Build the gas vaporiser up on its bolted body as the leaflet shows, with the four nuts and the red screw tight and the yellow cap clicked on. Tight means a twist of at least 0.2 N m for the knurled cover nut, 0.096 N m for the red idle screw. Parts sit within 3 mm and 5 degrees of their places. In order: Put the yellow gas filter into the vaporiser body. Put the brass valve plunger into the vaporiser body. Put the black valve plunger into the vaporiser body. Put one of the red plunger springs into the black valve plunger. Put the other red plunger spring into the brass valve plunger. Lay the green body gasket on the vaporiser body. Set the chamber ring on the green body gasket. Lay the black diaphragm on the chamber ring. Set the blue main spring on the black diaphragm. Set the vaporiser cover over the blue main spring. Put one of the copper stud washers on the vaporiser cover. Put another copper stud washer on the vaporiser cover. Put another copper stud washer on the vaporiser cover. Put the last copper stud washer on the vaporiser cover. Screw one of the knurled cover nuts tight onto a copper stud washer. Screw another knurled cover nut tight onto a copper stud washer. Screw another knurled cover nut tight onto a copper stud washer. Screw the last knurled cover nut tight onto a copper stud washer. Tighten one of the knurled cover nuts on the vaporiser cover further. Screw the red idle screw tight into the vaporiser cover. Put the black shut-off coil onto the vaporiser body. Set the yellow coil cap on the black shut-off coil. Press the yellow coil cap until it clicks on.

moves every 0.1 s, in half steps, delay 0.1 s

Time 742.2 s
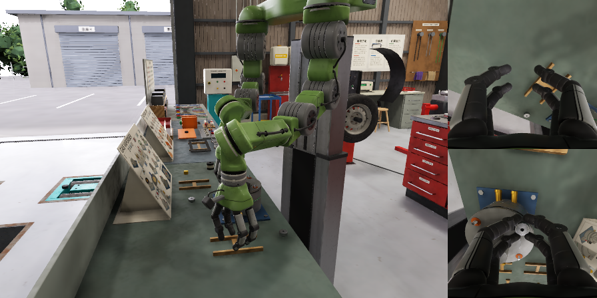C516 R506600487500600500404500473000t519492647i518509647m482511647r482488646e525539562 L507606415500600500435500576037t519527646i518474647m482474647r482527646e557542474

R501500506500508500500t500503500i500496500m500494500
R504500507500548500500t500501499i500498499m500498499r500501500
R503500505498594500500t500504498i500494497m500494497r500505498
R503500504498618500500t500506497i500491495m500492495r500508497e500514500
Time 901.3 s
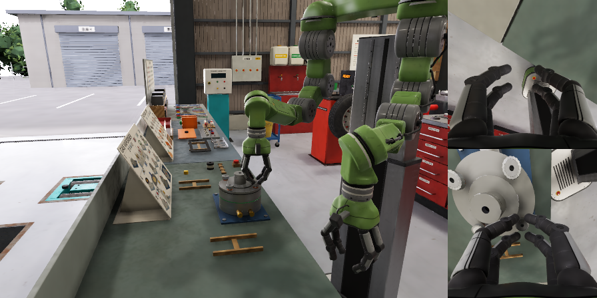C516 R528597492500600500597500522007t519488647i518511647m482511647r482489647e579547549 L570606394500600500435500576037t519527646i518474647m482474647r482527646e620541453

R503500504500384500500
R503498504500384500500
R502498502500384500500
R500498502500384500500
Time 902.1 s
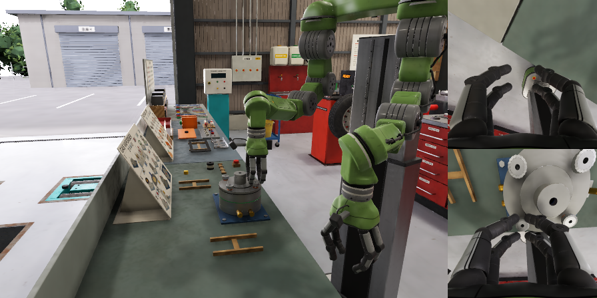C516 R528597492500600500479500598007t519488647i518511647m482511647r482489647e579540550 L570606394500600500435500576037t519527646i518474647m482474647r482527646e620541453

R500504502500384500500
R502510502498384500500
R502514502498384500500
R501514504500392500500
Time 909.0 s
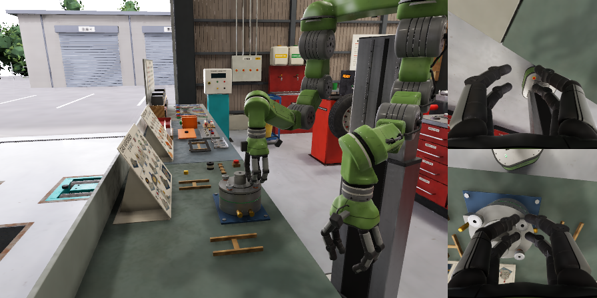C516 R528597492500600500536500407007t518489646i518512647m482512647r482488647e578553548 L571606394500600500435500576037t519527646i518474647m482474647r482527646e620541453

R500498502500384500500
R500500502500384500500
R500500502500384500500
R503498504500384500500
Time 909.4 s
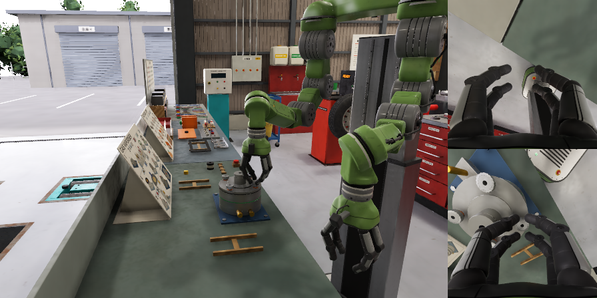C516 R528597492500600501593500464007t518489646i518512647m482512647r482489647e578551548 L570606394500600500435500576037t519527646i518474647m482474647r482527646e620541453

R503498504498384500500
R500498502498382500500
R500500502500384500500
R500498502500384500500
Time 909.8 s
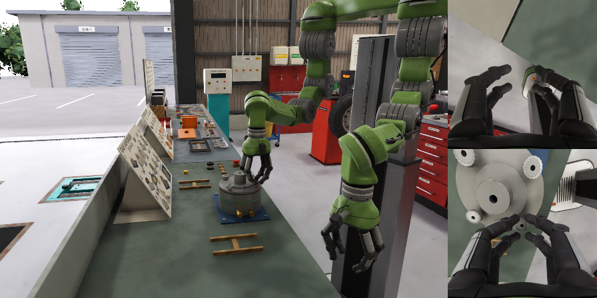C516 R528597492500600500590500544007t518489646i518512647m482512647r482489647e579548549 L571606394500600500435500576037t519527646i518474647m482474647r482527646e620541453

R503498504500384500500
R500498502500384500500
R502500502500384500500
R500498502498384500500
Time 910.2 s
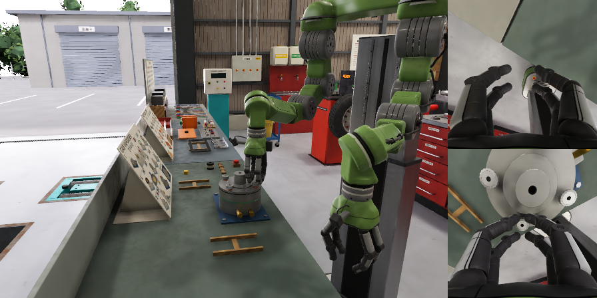C516 R528597492500600500528500596007t518489646i518512647m482512647r482489647e579544549 L570606394500600500435500576037t519527646i518474647m482474647r482527646e620541453

R501498504498384500500
R501502504500384500500
R500510502500384500500
R502514502500384500500
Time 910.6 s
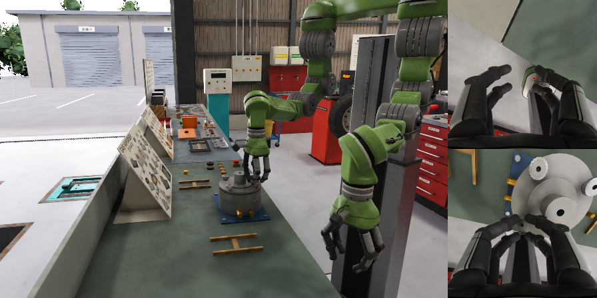C516 R528598492500600500448500586007t518489646i518511647m482512647r482489647e579541550 L570606394500600500435500576037t519527646i518474647m482474647r482527646e620541453

R500514502500384500500
R500510502500412500500
R500504502498456500500
hold
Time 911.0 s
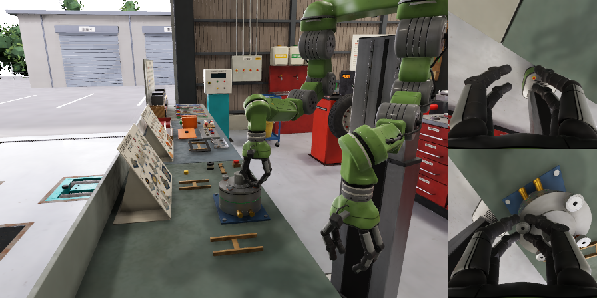C516 R528600492500600501404500526007t518489646i518511647m482508646r482489647e579539550 L571606394500600500435500576037t519527646i518474647m482474647r482527646e620541453

Rm500504501
Rm500505501
Ri500499500m500504502r500501500
Rt500505500i500495500m500498501r500505500
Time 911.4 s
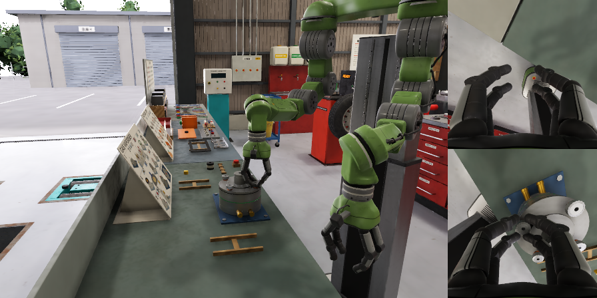C516 R528600492500600500402500521007t518489646i518511647m482508645r482489647e579539550 L571606394500600500435500576037t519527646i518474647m482474647r482527646e620541453

Rr500505500
Rt500505500i500495500m500496501r500505500
Rt500502499i500496498m500497499r500504498
Rt500506496i500489494m500490495r500511494
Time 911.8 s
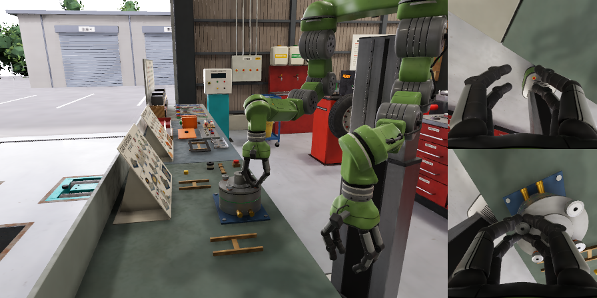C516 R528600492500600500402500521000t518493647i518508647m482506647r482492647e579539550 L570606394500600500435500576037t519527646i518474647m482474647r482527646e620541453

Rt500513494i500481490m500482490r500520490
R503500504500532500500i500483492m500483492e498496498
R503500504500578500500t500509496i500486494m500486493r500515493
R501500504500612500500t500509496m500486494
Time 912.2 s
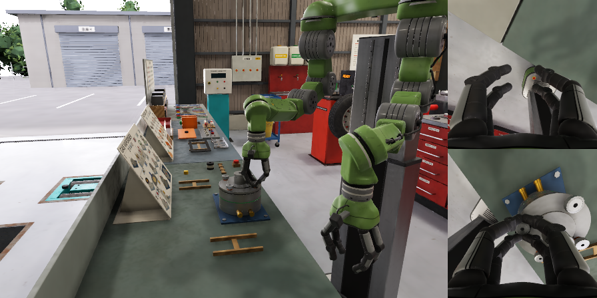C516 R528601492500600500407500535000t518495646i518506646m482505646r482494646e579539550 L570606394500600500435500576037t519527646i518474647m482474647r482527646e620541453

R500500502500622500500t500510495i500484492m500484492r500516492
R501498504500624500500t500512494i500482491m500482491r500518491
R500498502500622500500t500513494i500481490m500480490r500520490
R500500502500624500500t500513493
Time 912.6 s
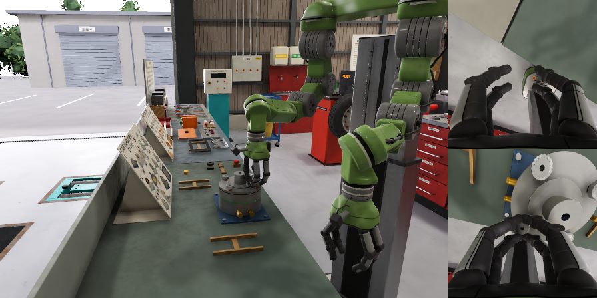C516 R528600492500600500466500594000t519494646i518505646m482505646r482494646e579542550 L571606394500600500435500576037t519527646i518474647m482474647r482527646e620541453

R501500504500624500500
R503500504500624500500
R502500502500624500500
R500500502500624502500
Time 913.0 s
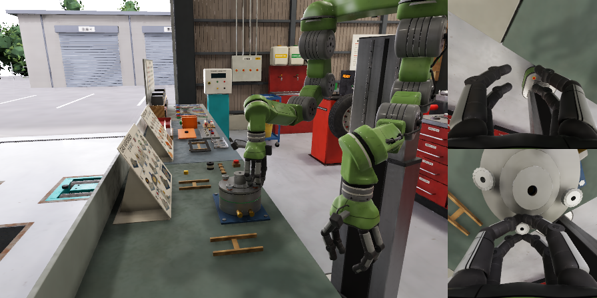C516 R528601492500600500550500586000t519494646i518505646m482505646r482494646e579546550 L570606394500600500435500576037t519527646i518474647m482474647r482527646e620541453

R500498502500624500500
R500498502500622500500
R500498502500622500500
R500498502500624500500
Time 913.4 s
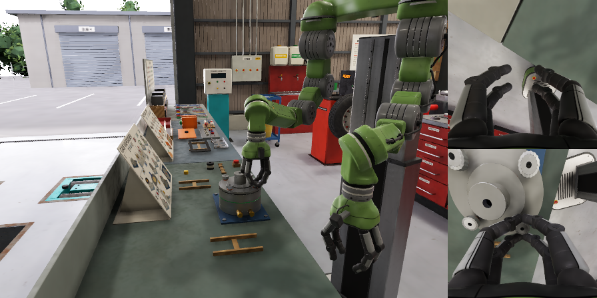C516 R528601492500600500599500517000t519495646i518505646m482505646r482494646e579550549 L571606394500600500435500576037t519527646i518474647m482474647r482527646e620541453

R501500504500624500500
R501500504500624500500
R500498502500624500500
R503498504500624500500
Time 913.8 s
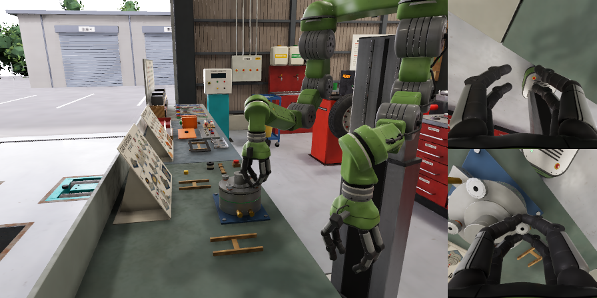C516 R528601492500600500575500434000t519495646i518505646m482505646r482494646e578553549 L570606394500600500435500576037t519527646i518474647m482474647r482527646e620541453

R501498504500622500500
R501500504500624500500e497506496
R501498504500624500500m500480489
R503498504500622500500
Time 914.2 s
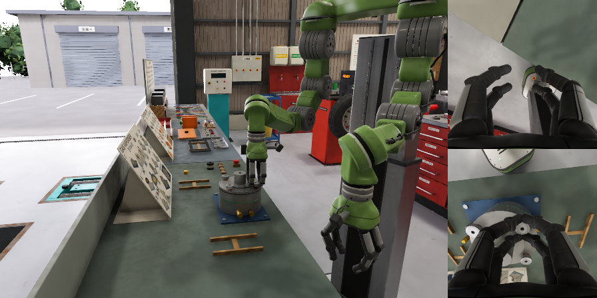C516 R528601492500600500498500400000t519495646i518505646m482505646r482495646e578556548 L570606394500600500435500576037t519527646i518474647m482474647r482527646e620541453

R500500502500624500500
R500498502500624500500
R503498504498624500500
R503498504498624500500
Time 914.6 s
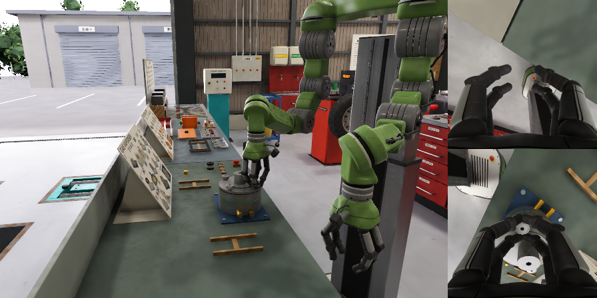C516 R528601492500600501422501438000t519495646i518505646m482505646r482495646e577558547 L570606394500600500435500576037t519527646i518474647m482474647r482527646e620541453

R500498502500622500500
R500498502500592500500
R503498504500546500500
hold
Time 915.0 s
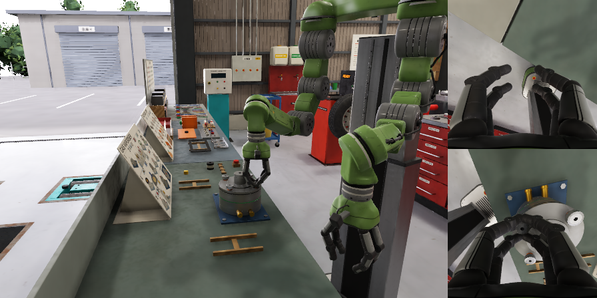C516 R528601492500600500400500506000t519495646i518505646m482505646r482495646e577560547 L570606394500600500435500576037t519527646i518474647m482474647r482527646e620541453

Rt500509496i500487494m500486493r500514493
Rt500510495i500485492m500484492r500516492
R500496502t500508496i500487494m500487493r500513493
R500494502t500502498i500496497m500496497r500504497
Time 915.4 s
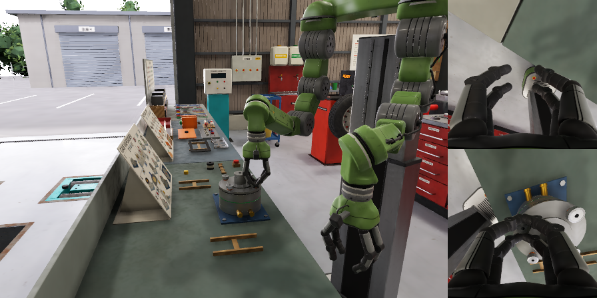C516 R528601492500600500400500508000t519495646i518504646m482504646r482495646e577560547 L570606394500600500435500576037t519527646i518474647m482474647r482527646e620541453

R500488502500470500500t499496500i500504500m500504500r500496500
R500486502500426500500t499495501i500506501m500506501r500494501
R500484502498396500500i500505501
R501488504500386500500m500504500r500497500
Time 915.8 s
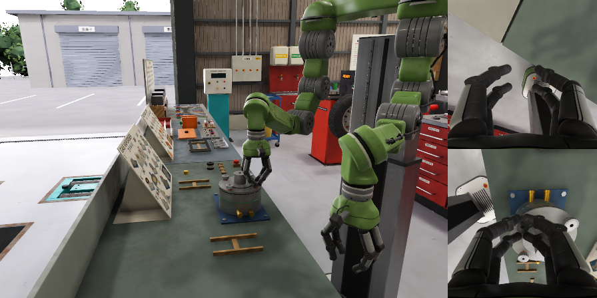C516 R528599492500600500403500475003t518490646i518509646m482509646r482490647e577559547 L570606394500600500435500576037t519527646i518474647m482474647r482527646e620541453

R501492504500384500500m500502500r500499500
R500496502500382500500
R502500502500384500500e503480504
R500498502500384500500
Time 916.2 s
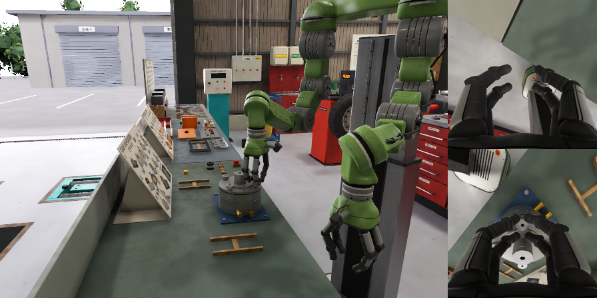C516 R528597492500600500453500412006t518489647i518511647m482512647r482488647e577556547 L571606394500600500435500576037t519527646i518474647m482474647r482527646e620541453

R503498504500384500500
R501498504500384500500
R502500502500384500500
R500500502500384500500
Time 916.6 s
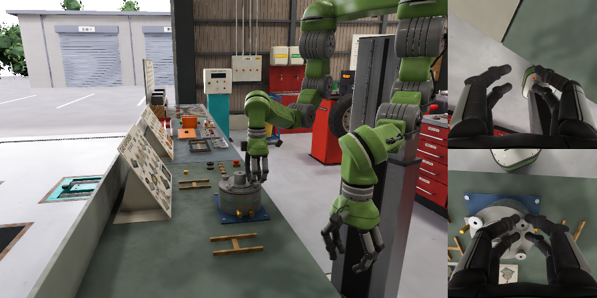C516 R528597492500600500533500406006t518489647i518511647m482512647r482488647e578553548 L570606394500600500435500576037t519527646i518474647m482474647r482527646e620541453

R500500502500384500500
R500498502500384500500
R502498502500384500500
R503498504500384500500
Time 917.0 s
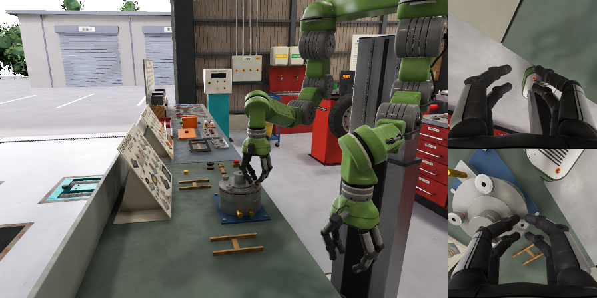C516 R528597492500600500592500460006t518489647i518511647m482512647r482488647e578550549 L570606394500600500435500576037t519527646i518474647m482474647r482527646e620541453

R501500504500384500500
R500500502500384500500
R500498502500384500500
R502498502500384500500
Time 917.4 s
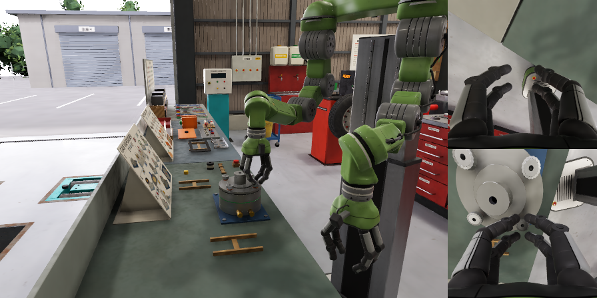C516 R528597492500600500591500541006t518489647i518511647m482512647r482488647e579547549 L570606394500600500435500576037t519527646i518474647m482474647r482527646e620541453

R500498502498384500500e502478502
R503500504498384500500
R501498504500384500500
R500498502500384500500
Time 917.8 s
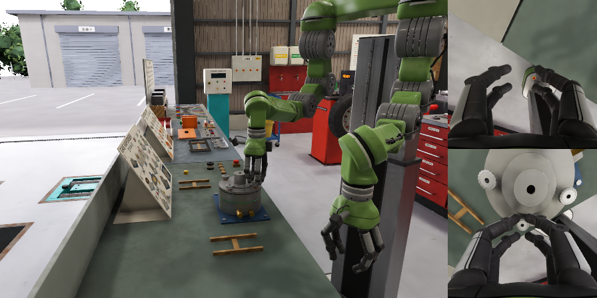C516 R528597492500600500532500595006t518489647i518511647m482512647r482488647e579543550 L570606394500600500435500576037t519527646i518474647m482474647r482527646e620541453

R500498502500384500500
R502500502500384500500
R502504502500384500500
R500508502498384500500
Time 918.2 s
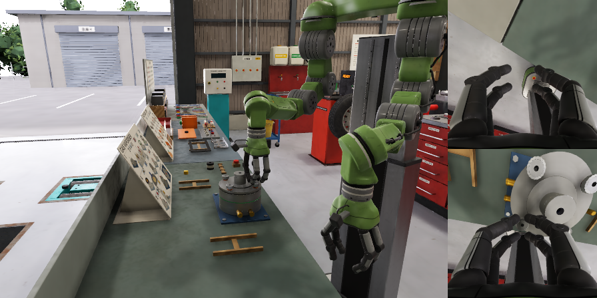C516 R528597492500600500452500588006t518489647i518511647m482512647r482488647e579539550 L570606394500600500435500576037t519527646i518474647m482474647r482527646e620541453

R501512504498384500500
R501514504500384500500
R500510502500412500500
R500506502500456500500
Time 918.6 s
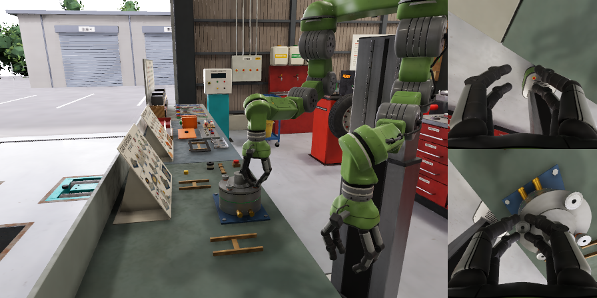C516 R528600492500600500403500525006t518489647i518511647m482508646r482488647e579537550 L571606394500600500435500576037t519527646i518474647m482474647r482527646e620541453

hold
Rm500505502
Rt500501500i500499500m500504502r500501500
Rt500506500i500494500m500498501r500505500
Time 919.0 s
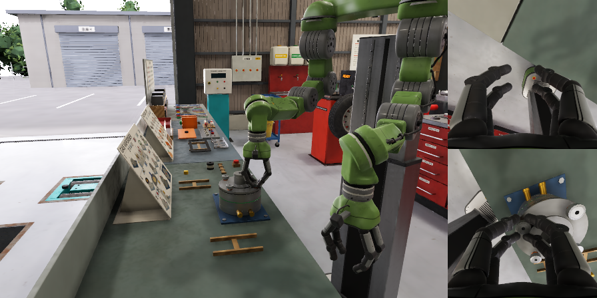C516 R529600492500600500401500515006t518489647i518511647m482508646r482488647e579537550 L571606394500600500435500576037t519527646i518474647m482474647r482527646e620541453

Rm500497501r500505500
Rt500505500i500494500m500497501r500506500
Rt500504498i500495497m500497498r500504498
Rt500509495i500488494m500489494r500511494
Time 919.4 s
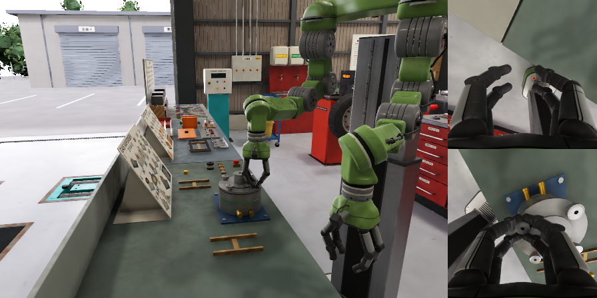C516 R528601492500600500401500515000t518493648i518507647m482506647r482493647e579537550 L570606394500600500435500576037t519527646i518474647m482474647r482527646e620541453

Rt500516492i500479489m500480489r500520489
R500498502500530500500t500514493i500481491m500482491r500518491
R501498504500578500500t500511495i500485493m500486494r500515494
R501498504498612500500r500514494e500510500
R500498502498622500500t500512494i500483491m500483492r500516492
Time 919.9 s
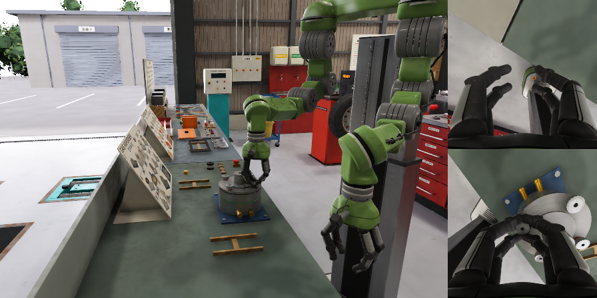C516 R528601492500600500408500538000t519495646i518506646m482505646r482494646e579538550 L570606394500600500435500576037t519527646i518474647m482474647r482527646e620541453

R502498502500622500500t500514494i500481491m500481491r500518491
R502498502500624500500t500515492i500479489m500480489r500520489
R500500502500624500500
R501500504500624500500t499511495i500484492m500484492r500515493
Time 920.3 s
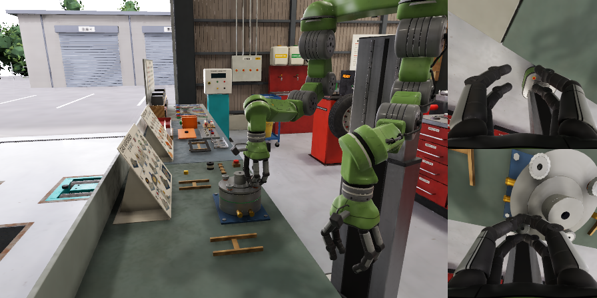C516 R528601492500600500470500595000t519497646i518504646m482503646r482497645e579541550 L570606394500600500435500576037t519527646i518474647m482474647r482527646e620541453

R501498504500624500500t499513494i500482490m500482490r500517491
R500498502500624500500
R500500502500624500500t500510495i500487493m500487493r500512494
R500498502500624500500m500487494
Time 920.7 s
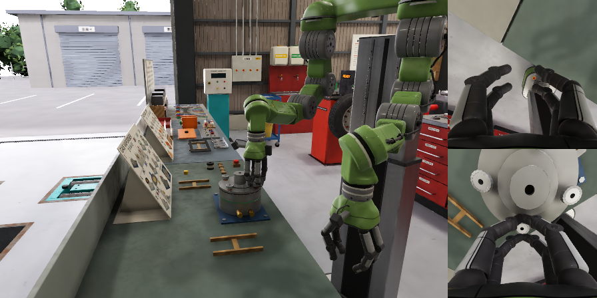C516 R528601492500600500554500584000t519496647i518503646m482503646r482497646e579545550 L571606394500600500435500576037t519527646i518474647m482474647r482527646e620541453

R501498504500622500500m500486493
R503498504500624500500t499510495i500486493m500485493r500513494
R500498502500624500500
R500500502500624500500m500486493r500512494
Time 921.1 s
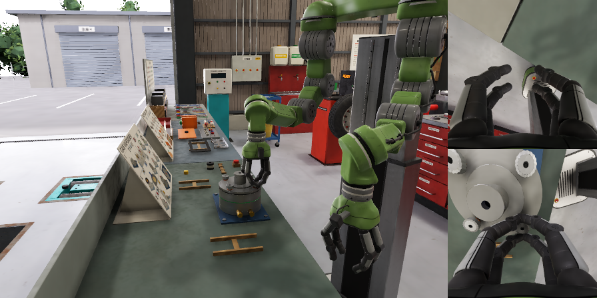C516 R528601492500600500599500512000t519496646i518504646m482504646r482497646e579549550 L570606394500600500435500576037t519527646i518474647m482474647r482527646e620541453

R501498504500624500500t499509496i500488495m500487494r500511495e495508495
R501498504500622500500r500510495
R502500502500622498500t500508496i500489495m500488494r500509495
R502500502500624500500t500506497i500492496m500491496r500506497
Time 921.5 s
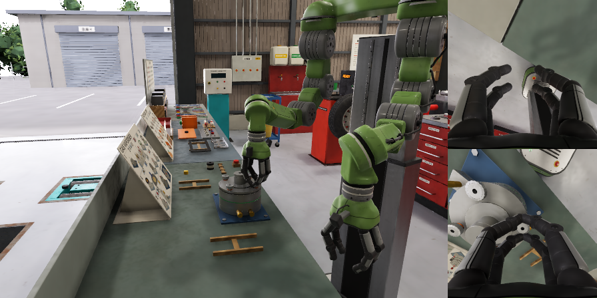C516 R528601492499600500573500431000t519496647i518504647m482504647r482497646e579551549 L571606394500600500435500576037t519527646i518474647m482474647r482527646e620541453

R501500504500624500500i500491496m500491496r500507497
R501498504500622500500t499508496i500488494m500488494r500510495
R501498504500622500500
R500498502500624500500
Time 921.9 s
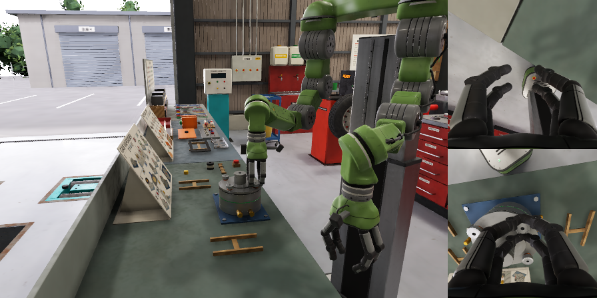C516 R528601492500600500494500400000t519496646i518503646m482504647r482497646e578554548 L570606394500600500435500576037t519527646i518474647m482474647r482527646e620541453

R500498502500624500500t500509496i500487494m500486493r500511495
R501498504500624500500t500510495i500486493m500485493r500512494
R503498504498624500500i500487493m500486493r500512494
R503498504498624500500t499508496i500490495m500488494r500510495
